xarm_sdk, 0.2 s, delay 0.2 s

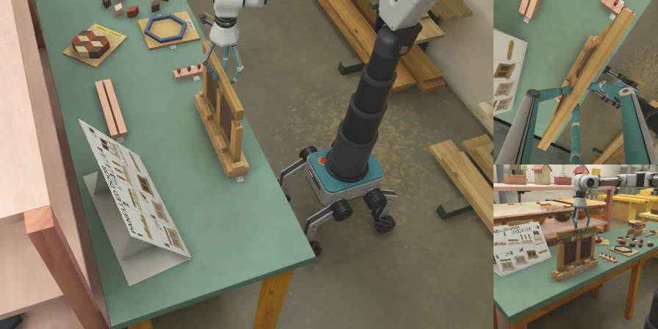R 596 -25 290, 3 0 -100, -100 1 -3, 36, tips 0 -14 201, 25 16 199, -26 15 199. Base. Camera 1004 1028 1374, -26 -53 -80, -93 37 6
arm.set_servo_cartesian([596.3, -24.9, 289.6, -178.3, -0.2, -90.3])
arm.set_gripper_position(175)
arm.move_thumb(0.0, -13.8, 201.3)
arm.move_index(25.1, 15.6, 199.4)
arm.move_middle(-25.7, 15.2, 198.6)
base.move(0.0, 0.0, 0.0)

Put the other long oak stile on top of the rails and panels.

arm.set_servo_cartesian([594.3, -24.9, 275.2, -177.7, -1.2, -90.3])
arm.set_gripper_position(103)
arm.move_thumb(0.0, 6.2, 194.1)
arm.move_index(21.4, 1.5, 197.0)
arm.move_middle(-22.6, 2.2, 196.3)
base.move(0.0, 0.1, 0.0)
